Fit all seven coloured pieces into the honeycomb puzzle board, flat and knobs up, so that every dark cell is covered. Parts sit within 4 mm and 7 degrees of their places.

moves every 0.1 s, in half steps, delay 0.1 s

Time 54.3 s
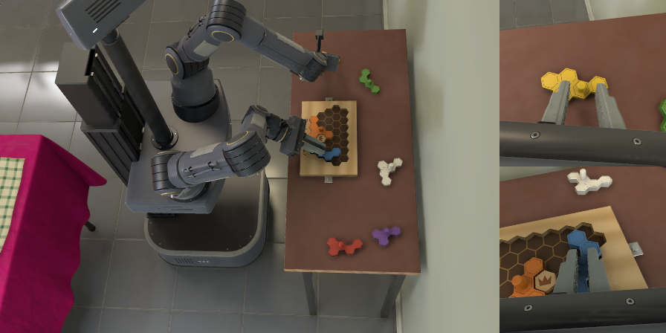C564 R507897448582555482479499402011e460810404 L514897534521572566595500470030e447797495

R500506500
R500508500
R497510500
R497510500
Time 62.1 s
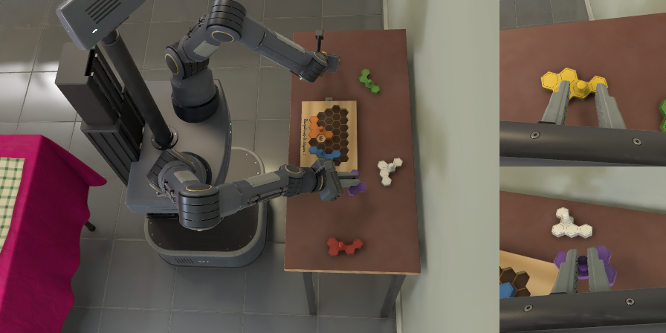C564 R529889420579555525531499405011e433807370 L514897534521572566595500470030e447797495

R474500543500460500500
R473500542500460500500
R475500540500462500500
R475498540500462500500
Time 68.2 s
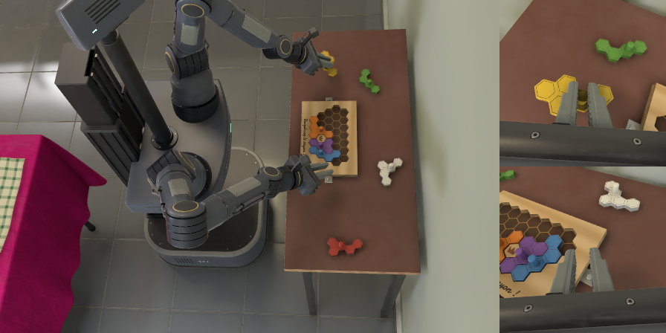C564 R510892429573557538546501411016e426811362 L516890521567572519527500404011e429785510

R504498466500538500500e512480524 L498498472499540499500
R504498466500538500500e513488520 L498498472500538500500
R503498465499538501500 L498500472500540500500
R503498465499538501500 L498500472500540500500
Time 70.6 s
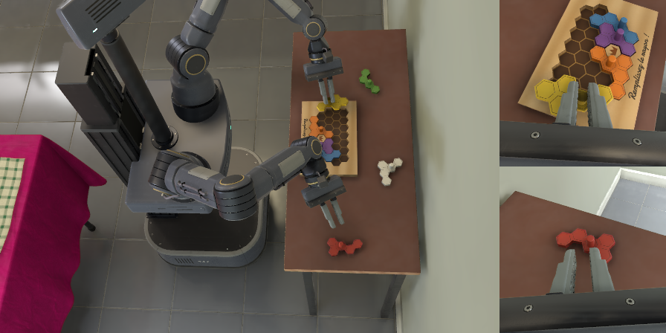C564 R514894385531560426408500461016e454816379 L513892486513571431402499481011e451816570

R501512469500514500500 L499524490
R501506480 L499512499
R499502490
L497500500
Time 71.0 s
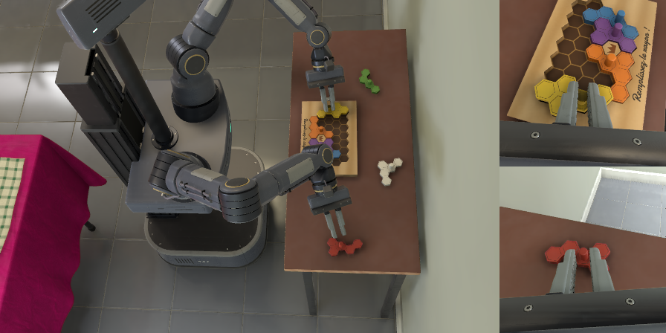C564 R515896379522560423404499472016e455819378 L513898483510571431401499486011e455819569

hold
hold
L499498501
R499500499500500500514
R502508490 L499500499
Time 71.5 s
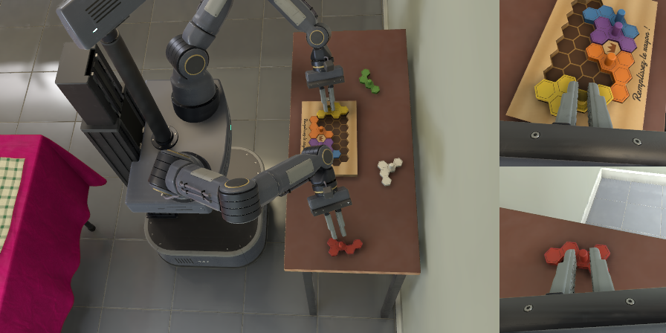C564 R515896379522560423404500472016e455819378 L513898483510571431401499485011e455819569

R505516482 L499502499501500499500
R505522479499500499500 L499506499
R503522480 L497508500
R505520485 L497510500
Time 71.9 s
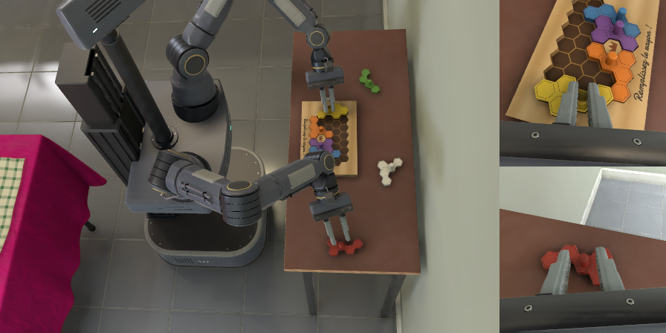C564 R516900375523559422404500472030e455820377 L513899483510572431401500485011e456819569

R502516490 L497510500
R499508496 L500510500
L500506500
L499502501
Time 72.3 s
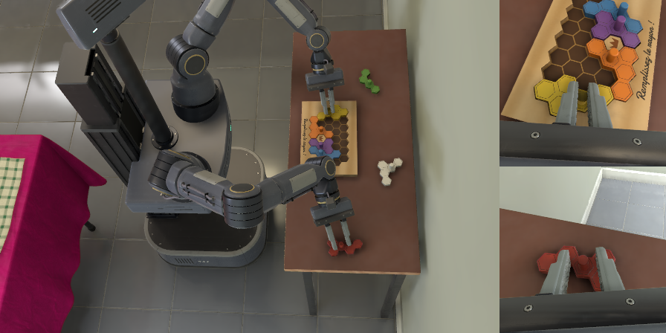C564 R517903373523559422404500472030e456823376 L513901483510572431401500485011e457821569

hold
R500498500
hold
R500498500501500499470 L499500499500500500519
hold
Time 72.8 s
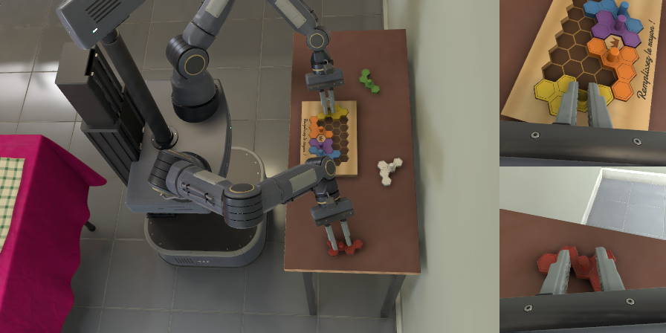C564 R517903373523559422404500472030e456822376 L513901483510572431401500485011e457821569

R497498500
hold
L499498501
hold
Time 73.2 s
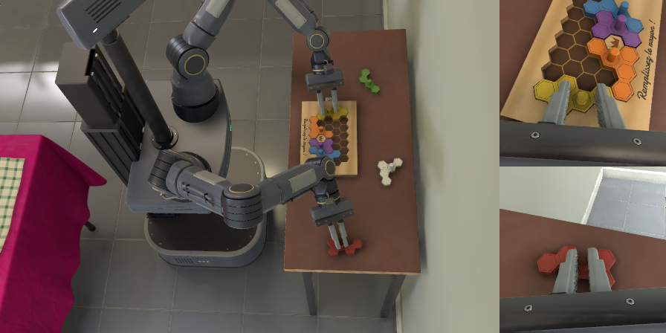C564 R517903373523559423404501472011e456822375 L513901483510572431401500485030e457821569

R499496501 L499496501
R499478501 L497482500
R500458503500496500500 L503466503
R500442514500484500500 L521458519496502498500e490502512
R499440528500472500500 L541460538493504498500e496522523
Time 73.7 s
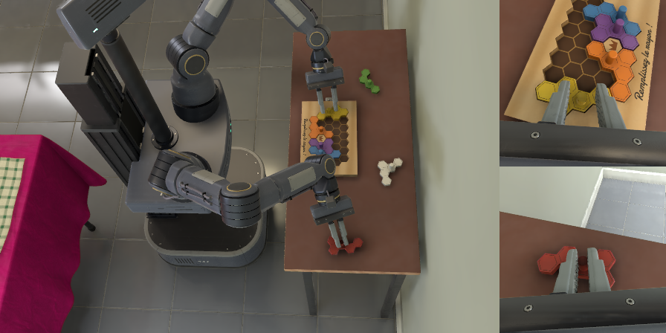C564 R517899374524559423404501471011e454820376 L513898483510572431401500485030e455819569

R501454540499466499500 L559474557490504498500
R503472544500462500500 L566486562487504498500
R503488544500460500500 L570496566487504498500
R501494542500460500500e478488491 L567498563487504498500
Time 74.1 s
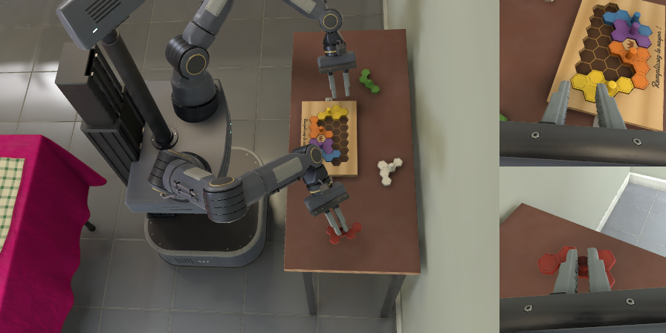C564 R517889381541559430414501450011e447812376 L525892493509567426401500488030e456826574

R501498545500460500500 L567502563487504498500
R501500545500462500500 L564508560487504498500
R501500545500462500500 L555512553490504498500
R500500544500460500500 L545516543493502498500
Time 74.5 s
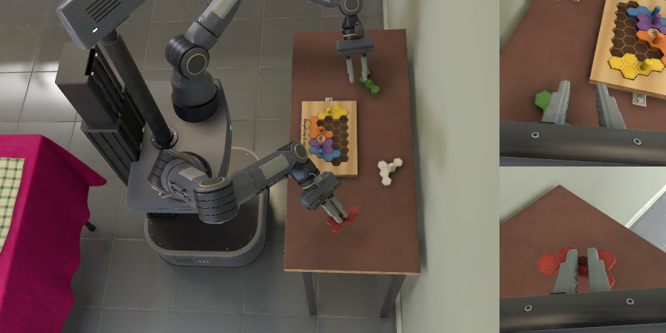C564 R518889390558559444431500428011e442809374 L539893506507560420400500491030e462838576

R500498544500460500500 L529514528
R500500544500460500500 L515512516
R500500544501460499500 L507506507500500500500
R500500544501460499500
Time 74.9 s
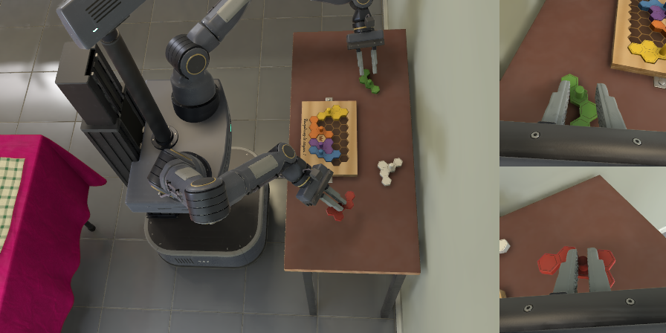C564 R518889400572559463454500411011e437806373 L546896513507557418400500492030e466845574

R500498544500462500500
R501498545500462500500
R500500547500460500500
R498500545500460500500e485506484
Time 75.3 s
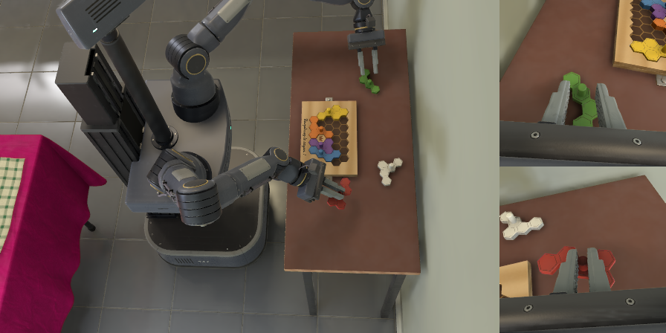C564 R519889409579559485481500402011e433805372 L546897514506557418400500492030e467846574

R498498545500460500500
R500498544501462501500
R500498547500460500500
R498500545501460499500
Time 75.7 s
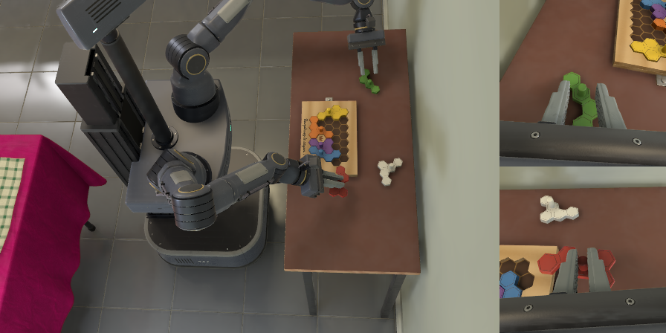C564 R519889419580559507509500400011e430806369 L546897513506557418400500492030e467846574

R499500542501460499500
R498500545500460500500
R498500545500462500500
R498500545500462500500
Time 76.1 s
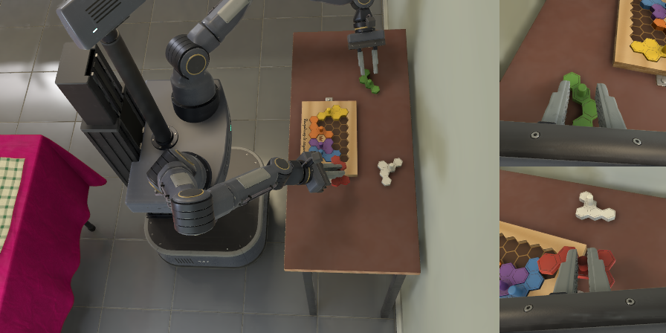C564 R519890428575559530537500407011e430807367 L546897513507557418400500492030e467846574

R497498544500460500500
R497498547500460500500
R497498544500460500500
R497500544501460501500
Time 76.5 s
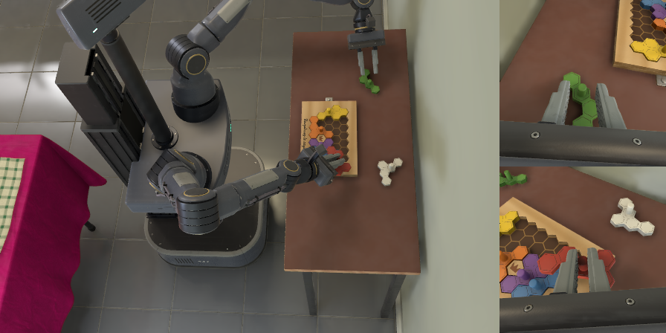C564 R519890438564559549562500421011e433808368 L546897513507557418400500492030e467846574

R497500544501462501500
R498498545501462499500
R497498544501460499500
R496500542500460500500
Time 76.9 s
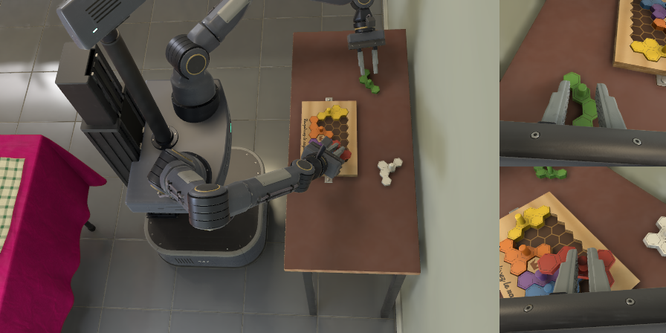C564 R519890447547559566581500441011e439810371 L546897514507557418400500492030e467846574

R496500545500460500500
R497498544500462500500
R497498544500462500500
R496498545500460500500
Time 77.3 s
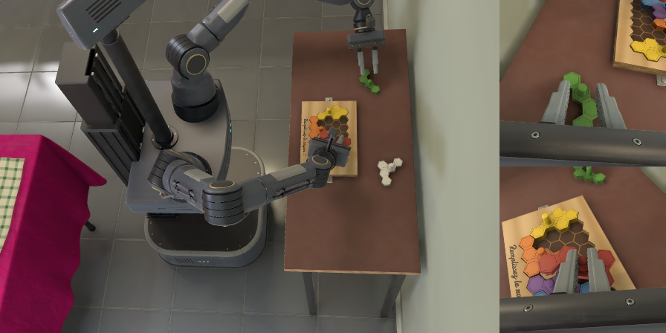C564 R518890456527559576594501467011e447813375 L546897514507557418400500492030e467846574

R496500545500460500500
R497502544500462500500e551538526
R497504552501462499500
R497508558501466499500
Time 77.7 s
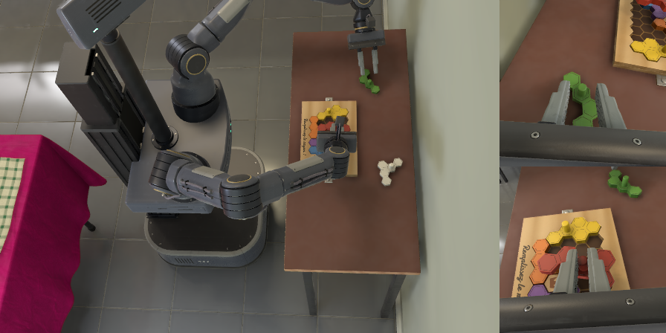C564 R518890466504559580600501495011e457819380 L546897514507557418400500492030e467845574

R498520551500476500500
R499530537500488500500
R498530518
R497518506
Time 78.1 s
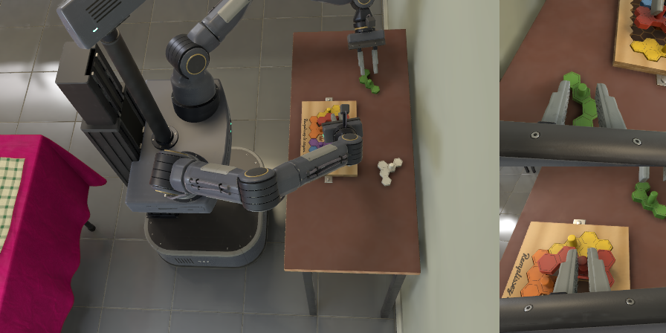C564 R518895476489559580599501513011e466827388 L546897514507557418400500492030e467845574

R499508499
hold
hold
R497498500500498500500
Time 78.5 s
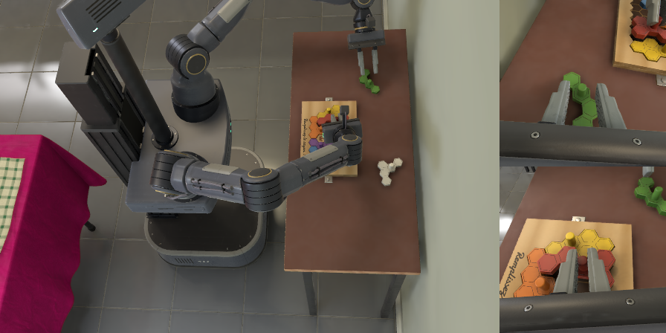C564 R518897477489559580599501513011e467828388 L546897514507557418400500492030e467845574

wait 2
R499498499
hold
L497496497
R499498496 L499496496
hold
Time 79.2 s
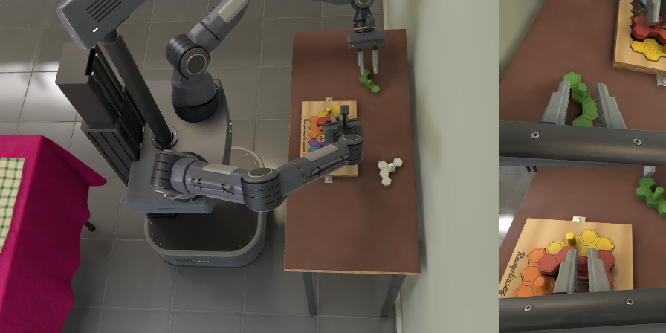C564 R518897477488559580599501514011e468828388 L546897513506557418400500492030e467845574

hold
hold
R496500501
R496504501
R496506501
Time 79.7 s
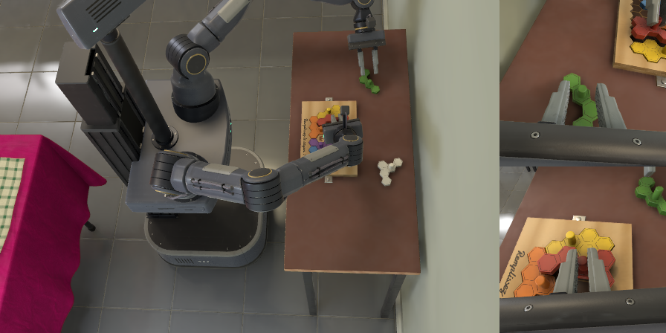C564 R518897476488559580599501514011e467828388 L546896513506557418400500492030e467845574

R497508500
R497510500
R499510499
R499508499
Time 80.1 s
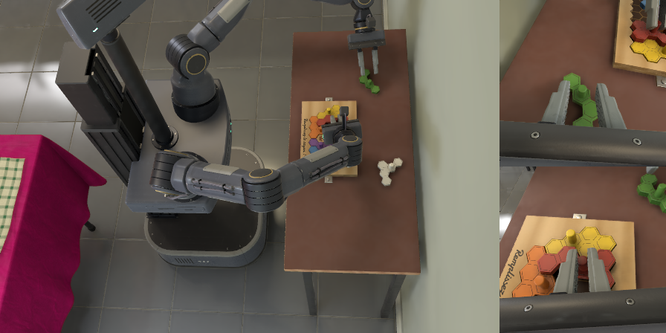C564 R517899477488559580599501514011e468829388 L546896513507557418400500492030e467845574

R499506499
hold
hold
R499500499500500500519
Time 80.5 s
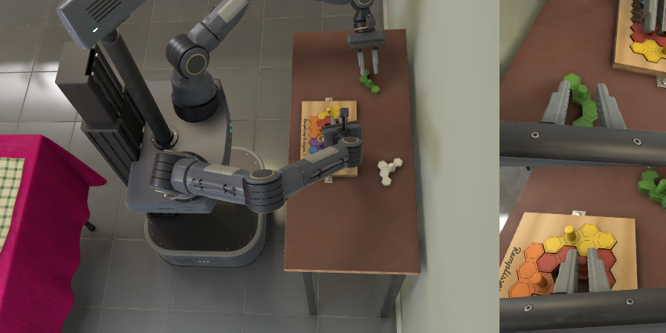C564 R518901477488559580599500514011e468830388 L546896513507557418400500492030e467845574

hold
hold
hold
hold
hold
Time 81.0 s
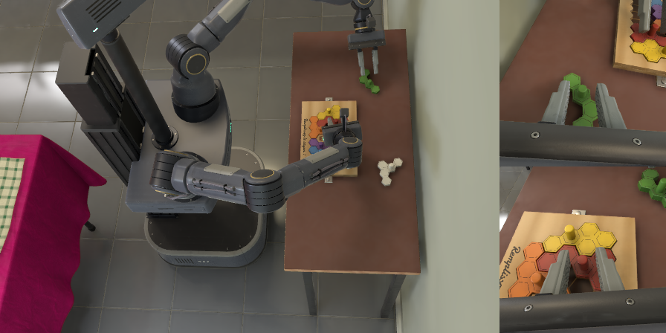C564 R518901477488559580599501514030e468830388 L546897513506557418400500492030e467845573

R497494500
R497480500
R502464496500502500500
R522458474500510500500
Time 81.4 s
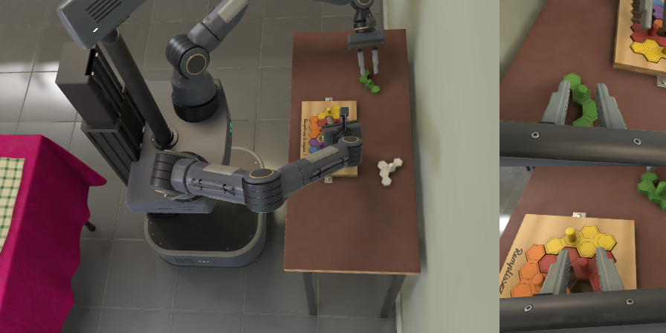C564 R518899477488559580599501514030e468829388 L546896513506557418400500492030e467845574

R543464449501520499500
R555478433503530500500
R556490428503534500500
R561496424501536499500
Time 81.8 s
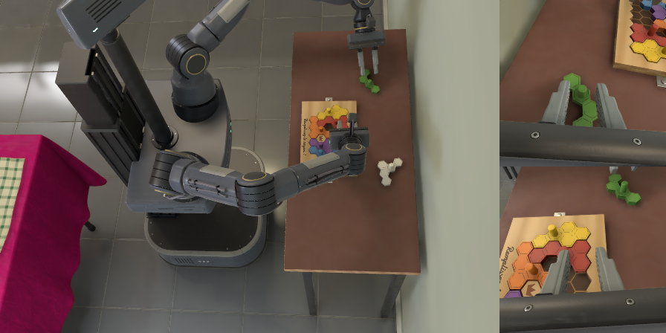C564 R527893466501558581600501498030e464825384 L546896513506557418400500492030e467845574

R562496426501538499500
R562498426503538500500e487508471
R561500427504536499500
R561504424503536497500
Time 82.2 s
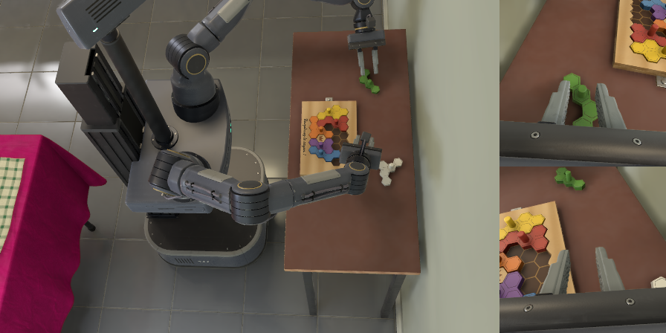C564 R540892451523557579596501472030e460825378 L546896513507557418400500492030e467845574

R558506427501536499500
R552510435501530499500
R541512450501522499500
R531514463500514497500
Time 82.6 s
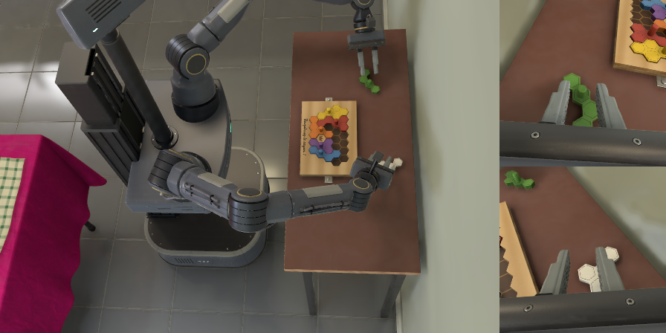C564 R551894437540555573587500451030e459827375 L546896513507557418400500492030e467845574

R516510477499506499500
R506506489
hold
hold
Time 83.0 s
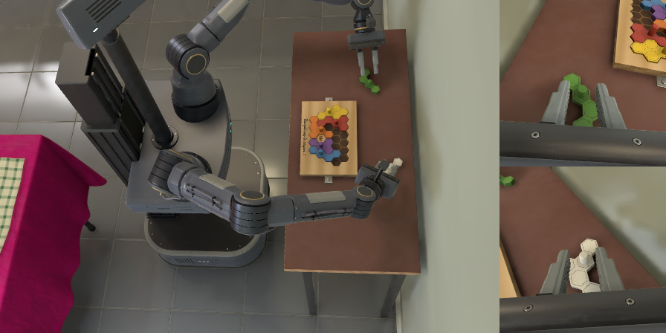C564 R555896433544555571585500447030e460830374 L546896513507557418400500492030e467845574

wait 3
R499498501
hold
hold
R497498500
hold
R500502503
R505512509
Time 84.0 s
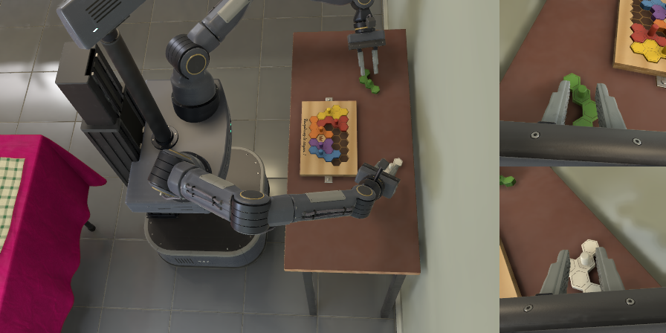C564 R555896433544555571585500447030e460830374 L546896513507557418400500492030e467845574

R509520516
R509524516501500499500
R508522512
R505516509
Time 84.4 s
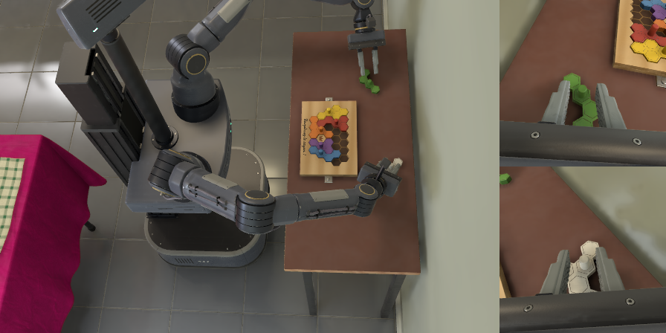C564 R557901436544555571585500448030e463833375 L546896513507557418400500492030e467845574

R501510507
hold
hold
hold
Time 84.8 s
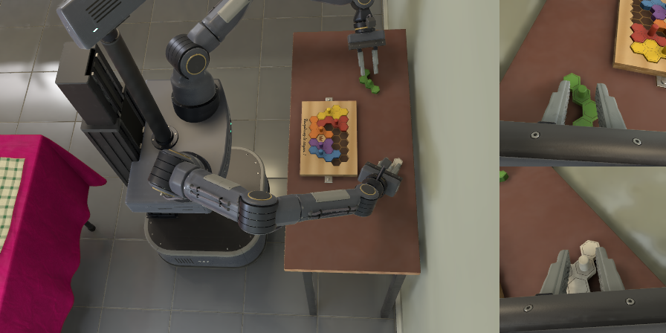C564 R557903437544555571585500447030e464835376 L546896513507557418400500492030e467845574

R499498499500500500470
hold
hold
hold
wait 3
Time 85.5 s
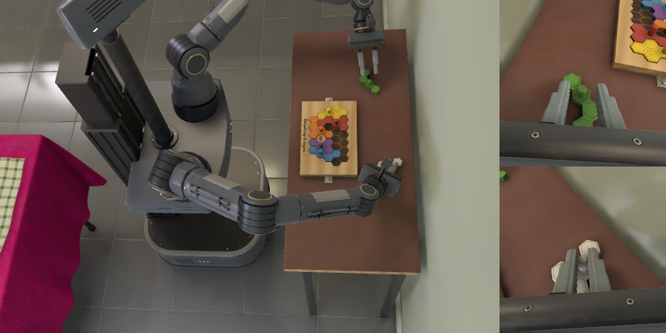C564 R558903437544555571585500447011e464835376 L546896513507557418400500492030e467845574

hold
R499488501
R499468501500502500500
R499454501500512500500
R496452501500524500500 L497498500
